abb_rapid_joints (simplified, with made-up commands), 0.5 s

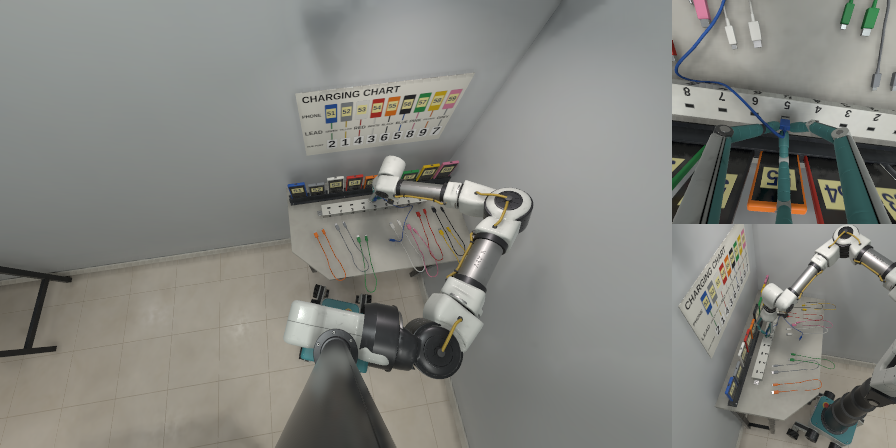R joints 97 29 -120 105 81 -56 -10, 591 -64 67, 13 8 -99, 2 100 8, 8, tips 0 -13 199, 10 10 200, -4 2 197. Torso joints 449. Base. Camera 36 4 1098, 35 7 -93, 20 -98 0
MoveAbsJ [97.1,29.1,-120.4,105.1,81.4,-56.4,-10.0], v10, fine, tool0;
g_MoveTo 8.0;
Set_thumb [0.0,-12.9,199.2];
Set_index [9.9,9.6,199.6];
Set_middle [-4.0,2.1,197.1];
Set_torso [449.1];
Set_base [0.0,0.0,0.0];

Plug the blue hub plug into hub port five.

MoveAbsJ [96.8,29.0,-120.4,105.1,81.0,-56.3,-9.2], v10, fine, tool0;
g_MoveTo 0.0;
Set_thumb [0.0,-7.8,197.8];
Set_index [4.3,2.3,197.3];
Set_middle [-4.8,2.9,197.3];
